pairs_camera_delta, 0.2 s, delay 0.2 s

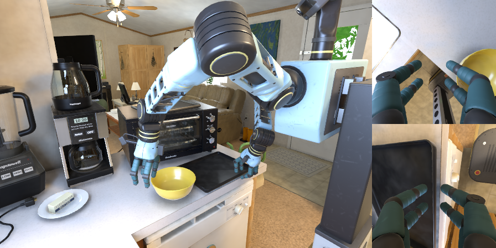R 261 223 964, -23 78 58, 56 60 -58, 22, tips 19 -19 131, 19 19 131, -19 19 131, -19 -19 131. L -129 168 659, -14 94 32, 19 -29 94, 40, tips 18 28 131, 19 -28 131, -19 -28 131, -19 28 131. Camera 1434, -2 -96 -29

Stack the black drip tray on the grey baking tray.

R: position x=+0 y=+3 z=+2 rotation rx=+0.0 ry=-0.1 rz=+0.1 grip=-10 thumb thumb_x=+0 thumb_y=+5 thumb_z=+0 index index_x=+0 index_y=-5 index_z=+0 middle middle_x=+0 middle_y=-5 middle_z=+0 ring ring_x=+0 ring_y=+5 ring_z=+0 | L: thumb thumb_x=+0 thumb_y=+0 thumb_z=+0 index index_x=+0 index_y=+0 index_z=+0 middle middle_x=+0 middle_y=+0 middle_z=+0 ring ring_x=+0 ring_y=+0 ring_z=+0
